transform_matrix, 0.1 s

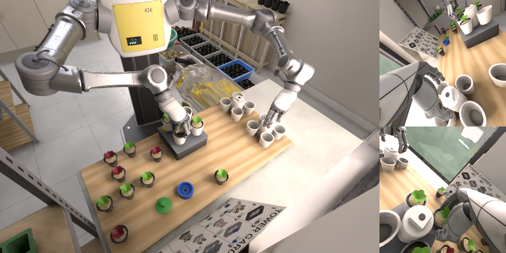R 609 10 169, 1 0 -100, 92 38 1, 44, tips 13 17 134, 26 77 136, 7 77 135, -11 46 61. L 666 435 128, 0 0 -100, -53 85 0, 75, tips 11 -5 134, 25 -97 136, 7 -97 136, -11 -43 71. Camera 1094 -166 795, -59 27 -76, 38 92 3
right matrix: -0.383 0.924 0.006 0.609 0.924 0.383 0.003 0.010 0.001 0.007 -1.000 0.169; gripper: 0.044; thumb: 0.013 0.017 0.134; index: 0.026 0.077 0.136; middle: 0.007 0.077 0.135; ring: -0.011 0.046 0.061
left matrix: -0.846 -0.533 0.003 0.666 -0.533 0.846 -0.003 0.435 -0.001 -0.005 -1.000 0.128; gripper: 0.075; thumb: 0.011 -0.005 0.134; index: 0.025 -0.097 0.136; middle: 0.007 -0.097 0.136; ring: -0.011 -0.043 0.071

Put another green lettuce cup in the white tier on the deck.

right matrix: -0.383 0.924 0.006 0.609 0.924 0.383 0.003 0.010 0.001 0.007 -1.000 0.174; gripper: 0.051; thumb: 0.013 0.013 0.134; index: 0.026 0.083 0.136; middle: 0.007 0.083 0.135
left matrix: -0.846 -0.533 0.004 0.666 -0.533 0.846 -0.002 0.435 -0.002 -0.003 -1.000 0.128; ring: -0.011 -0.044 0.071
